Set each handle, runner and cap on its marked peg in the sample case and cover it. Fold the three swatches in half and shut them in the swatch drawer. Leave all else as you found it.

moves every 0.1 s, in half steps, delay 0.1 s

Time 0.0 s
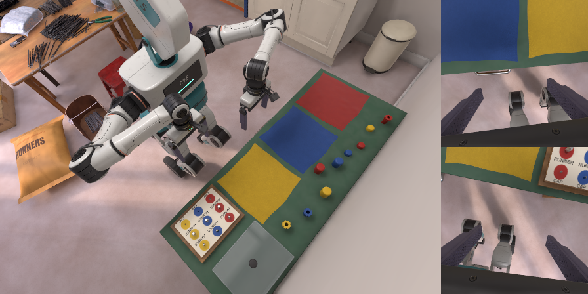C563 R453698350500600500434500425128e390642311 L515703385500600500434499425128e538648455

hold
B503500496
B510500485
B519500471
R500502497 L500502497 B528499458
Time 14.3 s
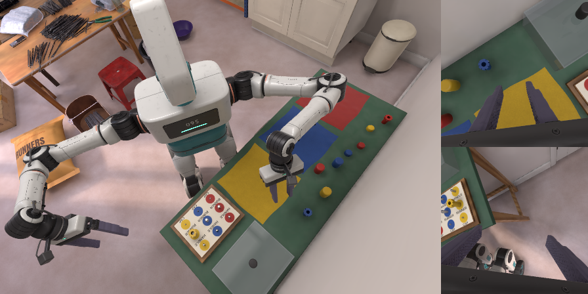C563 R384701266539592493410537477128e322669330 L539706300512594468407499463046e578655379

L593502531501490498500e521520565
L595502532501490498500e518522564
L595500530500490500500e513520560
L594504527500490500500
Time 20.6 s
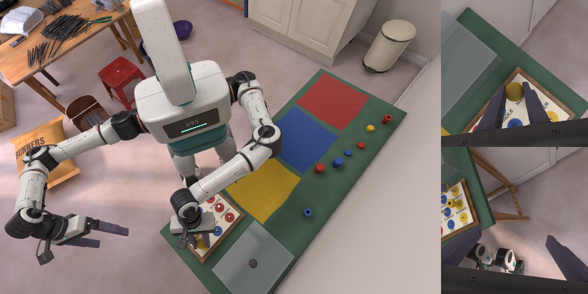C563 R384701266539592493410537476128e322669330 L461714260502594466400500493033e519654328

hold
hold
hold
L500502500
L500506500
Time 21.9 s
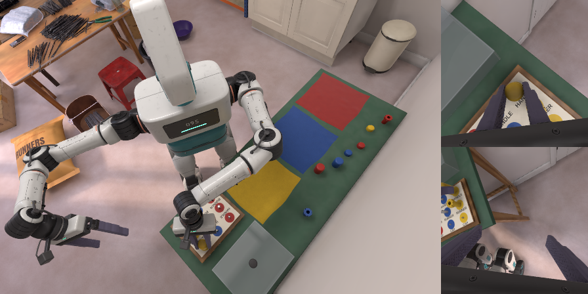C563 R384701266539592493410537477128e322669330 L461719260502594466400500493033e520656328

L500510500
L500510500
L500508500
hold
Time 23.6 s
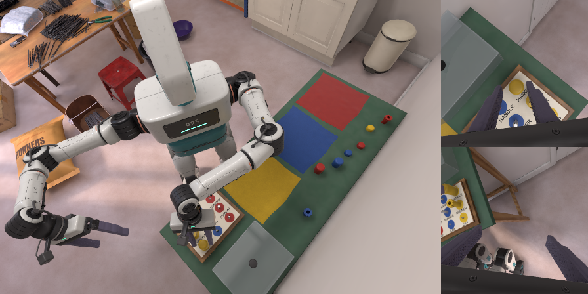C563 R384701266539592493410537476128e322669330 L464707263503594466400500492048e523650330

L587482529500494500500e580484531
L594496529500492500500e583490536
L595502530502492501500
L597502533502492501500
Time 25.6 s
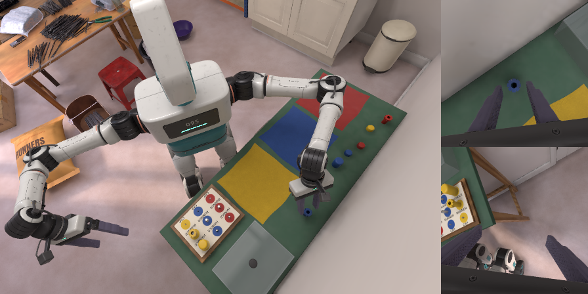C563 R384701266539592493410537477128e322669330 L558719289511594468405500468048e579662379

L505536487
L503526491
L499514496
L498504499
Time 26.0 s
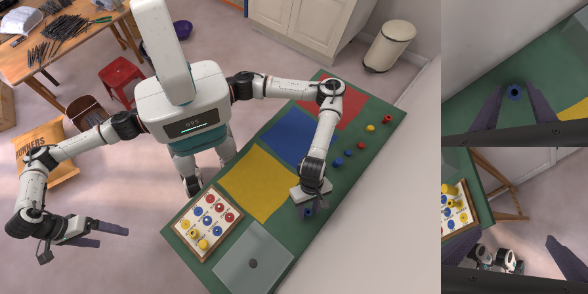C563 R384701266539592493410537477128e322669330 L558725287511594468405500468048e579664378

hold
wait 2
L500500500500500500493
hold
hold
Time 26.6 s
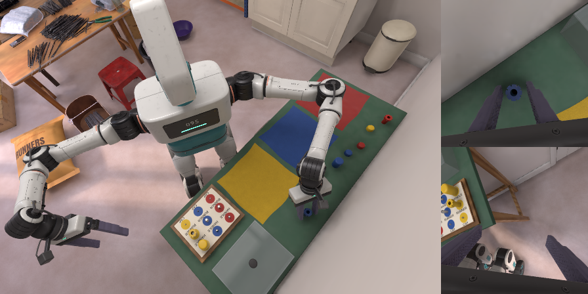C563 R384701266539592493410537476128e322669330 L558725287511594468405500468040e579664378

L500500500500500500493
hold
L500500500500500500493
hold
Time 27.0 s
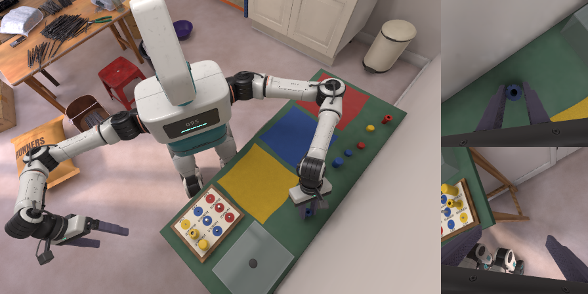C563 R384701266539592493410537476128e322669330 L558725287511594468405500468029e579664378

L500500500500500500493
hold
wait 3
L500482500
L500462500
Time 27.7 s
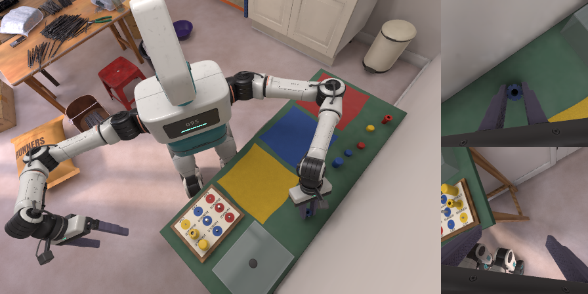C563 R384701266539592493410537477128e322669330 L558725287511594468405500468029e579664378

L500442500
L496428501
L473424499500502500500
L448430496
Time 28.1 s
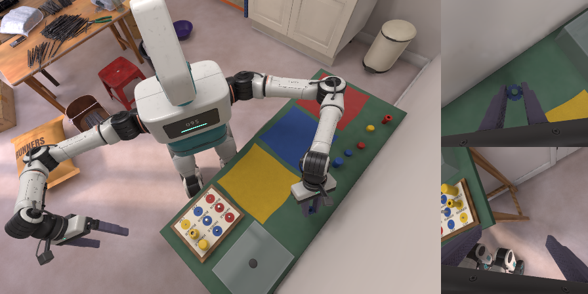C563 R385701266539592493410537477128e322669330 L557711287511594467405500468029e577659376

L425456496500504500500
L408484495500508500500e477476462
L402498495500510500500e474478459
L400500496502508501500
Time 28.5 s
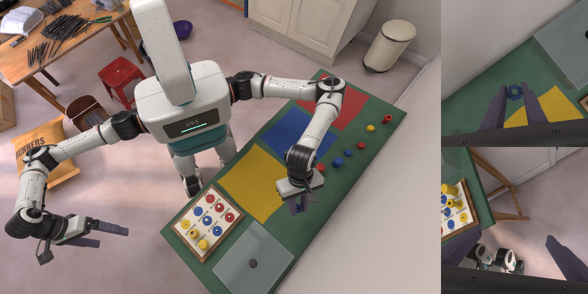C563 R384701266539592493410537477128e322669330 L540703286510594467404501472029e572653368

L398500493499508502500
L400500494499510502500
L400502496500510500500
L400500496500508500500
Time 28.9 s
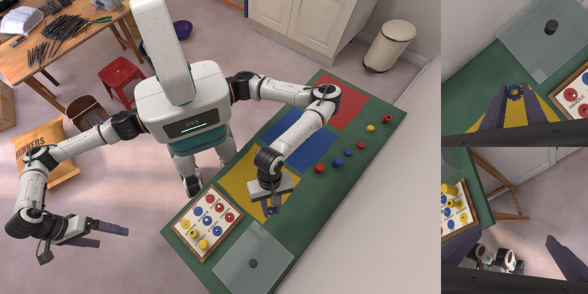C563 R384701266539592493410537477128e322669330 L517703284508594467402500479029e564650357

L400500494499508502500e449480452
L402500495499508502500
L400500494499508502500
L400500494500508500500
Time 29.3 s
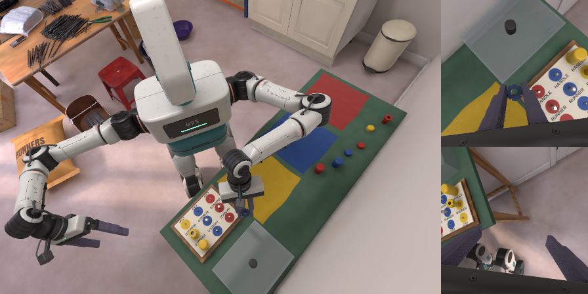C563 R384701266539592493410537476128e322669330 L495703283506594466401500484029e551646346

L400500496500508500500
L401500496499510502500
L413506494499508502500
L429516496499506502500
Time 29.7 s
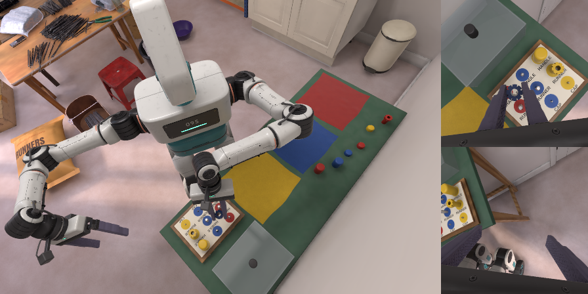C563 R384701266539592493410537477128e322669330 L473703282503594466400500491029e536645337

L454530498
L475538498
L490536499
L497528501500502500500
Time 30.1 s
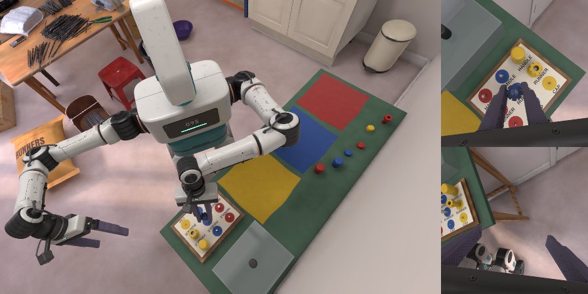C563 R384701266539592493410537476128e322669330 L464709282502594466400500493029e531647334

L502514501
hold
L500500500
hold
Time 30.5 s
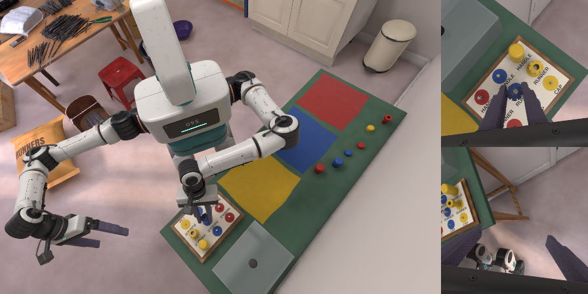C563 R384701266539592493410537477128e322669330 L463713282502594466400500493029e531649333

hold
L500504500
L500508500
L500510500
L500510500
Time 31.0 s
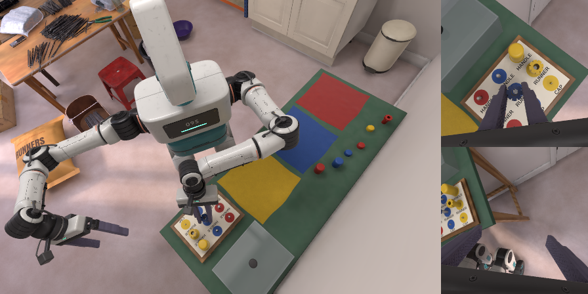C563 R384701266539592493410537477128e322669330 L463714282502594466400500493029e531649333

L500510500
L500510500
L500510500
L500510500
